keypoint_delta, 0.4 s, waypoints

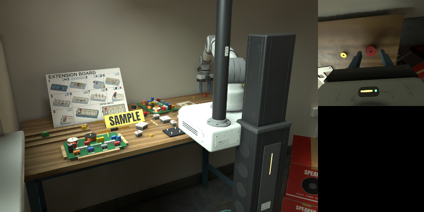R 318 504 1863, 0 100 -1, 90 0 43, 56. Base. Camera 544, -1 31 95, 100 2 0

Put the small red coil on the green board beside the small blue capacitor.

R499525500500500498500500498 B500500500
